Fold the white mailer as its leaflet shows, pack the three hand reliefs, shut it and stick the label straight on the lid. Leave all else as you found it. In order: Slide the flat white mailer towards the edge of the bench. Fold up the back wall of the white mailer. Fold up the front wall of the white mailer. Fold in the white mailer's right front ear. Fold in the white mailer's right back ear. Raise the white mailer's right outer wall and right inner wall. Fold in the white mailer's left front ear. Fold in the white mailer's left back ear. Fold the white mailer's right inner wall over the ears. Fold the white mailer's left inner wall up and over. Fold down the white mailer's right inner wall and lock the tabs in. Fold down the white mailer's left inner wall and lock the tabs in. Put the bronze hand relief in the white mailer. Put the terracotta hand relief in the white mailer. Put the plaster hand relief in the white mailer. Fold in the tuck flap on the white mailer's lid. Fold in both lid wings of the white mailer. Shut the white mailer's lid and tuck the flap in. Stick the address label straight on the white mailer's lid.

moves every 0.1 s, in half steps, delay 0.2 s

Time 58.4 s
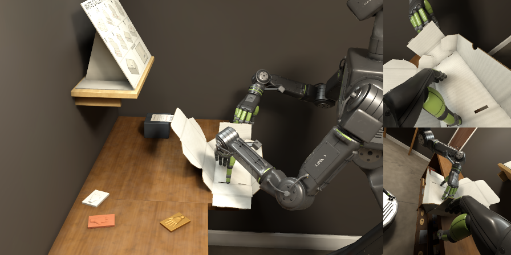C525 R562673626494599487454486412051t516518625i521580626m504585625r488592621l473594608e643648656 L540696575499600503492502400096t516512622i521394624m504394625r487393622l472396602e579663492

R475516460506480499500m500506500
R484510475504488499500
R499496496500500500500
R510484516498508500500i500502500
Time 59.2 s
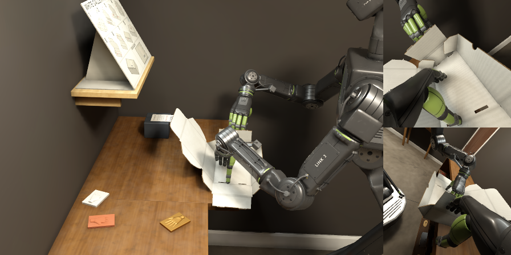C525 R559673623497599490465490407076t515502624i521592625m504594625r488592621l473594608e637646656 L540696575499600502492502400096t516512622i521394624m504394625r487393622l472396602e579663492

R507480564505504497500
R500466531507504496500m500498500 Lm502506503
R489442504511506496500 Lt500495501
R482428492511506496500
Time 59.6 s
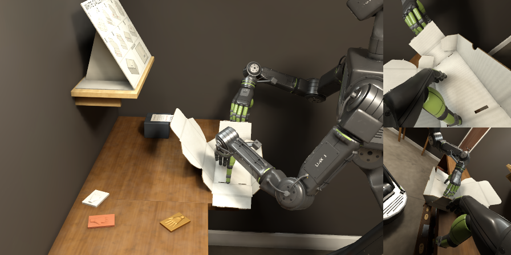C525 R561669638498600493461493408076t515502624i521592625m504593625r488592621l473594608e638641661 L540696575499600503492503400096t516512622i521394624m504394625r487393622l472396602e579663492

R486450491507504496500
R495484495
Lt499496501
hold
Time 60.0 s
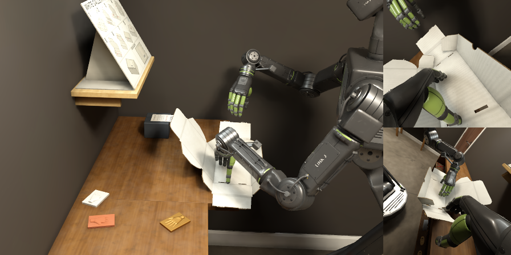C525 R558658637500600500457500410075t515502624i521591625m504592625r488592621l473594608e633637662 L540696575499600503492503400096t516511622i521394624m504393626r487393622l472396602e579663492

Lm501507501
Lm501506501
Ri500501500r500499500
Rt500495501i501506501m501503501r500489500l500495502
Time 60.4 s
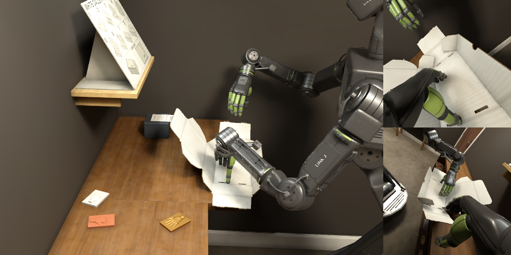C525 R558658637500600500457500410075t515502624i521591625m504592625r488592621l473594608e633637662 L540696575499600503492503400096t516512622i521394624m504394626r487393622l472396602e579663492

Rt500490500i502510500m501509501r500463486l503473502
Rt501488499i502509500m502512501r502451461l507449485
Rt501491498i502506499m502511500r502465452l506453461 Lt499495501
Ri501505499r502486461l501476453
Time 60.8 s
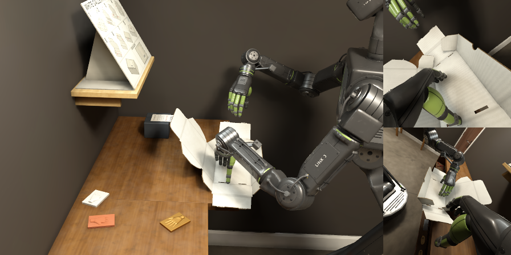C525 R558658637500600499457500410090t514494625i522600626m505598626r487565614l475575611e633637662 L540696575499600503492503400096t516512622i521394624m504394625r487393622l472396602e579663492

hold
Rl501502487
Rr500500498
hold
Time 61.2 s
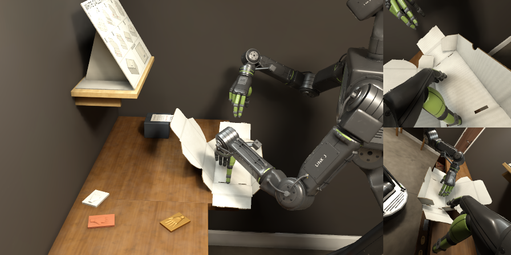C525 R558658637500600499457500410096t515488623i523605624m506606626r490540567l478539562e633637662 L540696575499600503492502400096t516512622i521394624m504394625r487393622l472396602e579663492

hold
hold
hold
Lt498495501
hold
hold
hold
Lm502506503
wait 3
Lm502506502
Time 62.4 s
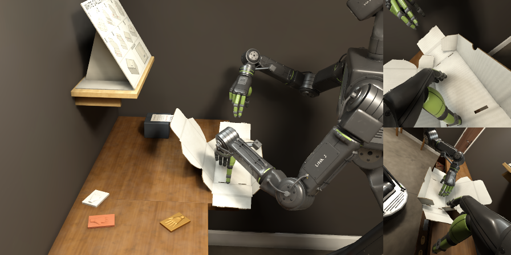C525 R558658637500600500457500410096t516488623i523605625m506606626r490540566l479539560e633637662 L540696575500600503492503400096t516511622i521394624m504394626r487393622l472396602e579663492

hold
hold
Lm502506501
hold
Lt498495501
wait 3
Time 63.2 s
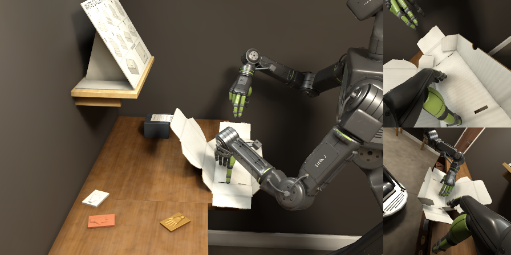C525 R558658637500600499457500410096t516488623i523605625m506606626r490540566l479539560e633637662 L540696575500600502493502400096t515512622i521394624m504394625r487393622l472396602e579663492

Lt497495501
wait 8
Lm502506503
hold
hold
hold
hold
hold
hold
R498498500500498500500t499516502i500489501m500489500 L505508485t499481503i500514501m501512500r500511500l500508504
R496498501t499517502i500487501m500488500 L505488474t499481502i500516501m500512499r500512500l500509505
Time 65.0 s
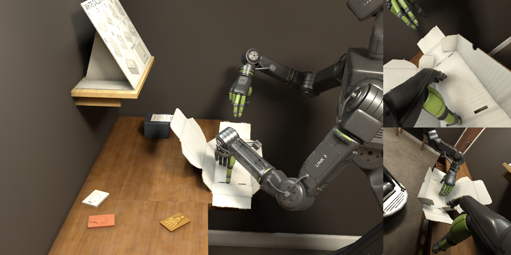C525 R558658637500600499457500410096t516488623i523605625m506606626r490540566l479539560e633637662 L540696575500600503493503400096t515511622i521394624m504394626r487393622l472396602e579663492

R492498493500498500500t500514501i500488500m500489500 L508468470497498497500t501483501i500513500r500512500
R489496478t500509499i500491499m500489499 L513450467503488495500t501490500i500511500m499511500r500512500l501507503
R483498440t500509500i500489500m500489500 L529442455514466489500t500491500i500513500m500512500r500512500l501509503
R476500405t500506500i500490500m500488500 L544440448526444480500t500490500i500512500m500512500r500512500l500510502e578532445
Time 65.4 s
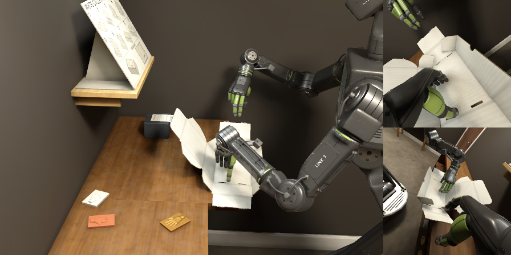C525 R556658637501600499459500409073t515505625i523591626m506594626r490540566l479539560e631638661 L541692570502600501494502400069t515492625i521411625m504406625r488407622l472404607e579664487

R472500389t500505500i500495500m500495500 L549452441533432473500t500491500i500512500m500512500r500512500l500513501e611538444
R475504391i500497500m500495500 L543470434533428473500t500492500i500505500m500512500r500512500l500511500e632532446
R479516402t500498500i501500500m500499500 L532486420533428473500t500493500i500505500m500511500r500507500l500511500e646520447
R484526415t500504500i500496500m500496500r500500499l500500499 L521498408531430473500t500498500i500504500m500505500r500505500l500504500e652504456
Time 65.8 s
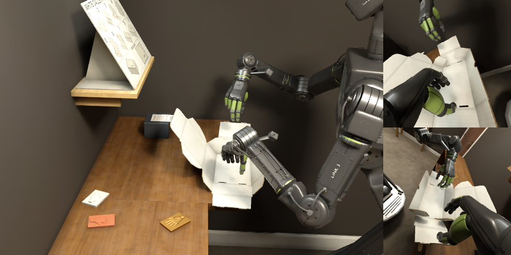C525 R551658617501600500459500409054t515512625i523580625m506582625r490540566l479539560e622642654 L551680560511596525538519409043t515481625i521426625m504421625r488422622l472419610e602671474

R486538425t500499500i500499500m500499500r500501500 L515504405530432475500i500501500m500501500r500503500l500504500e653490470
R490548435t500507499i500497499m500497499r500500499 L514506411530436477500t501490498i500506499m500503499e645480490
R491554449t500501500i500501500m500501500r500500501 L520510430526442478500t500499500i500501500m500501500e626474498
R492554463m500501500 L525514454523448481500t501492498i500505499m500503499e605466494
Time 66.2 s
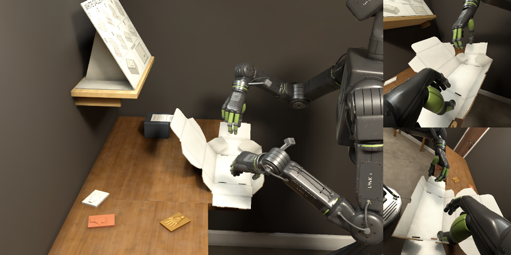C525 R548665599501600500459500409050t515514625i524578625m506579625r490540566l478539559e618647646 L555679542508584553581525447033t515478625i521430625m504429625r488429622l472427610e635669467

R492558473t500498500 L527522474521452483500t500503501i500498501m500500501e591462495
R493564477 L531530483519456484500i500498500e584462503
R494570483 L536538486517462486500e575462509
R498568488500498502500 L534542489514468489500i500499500e563464509
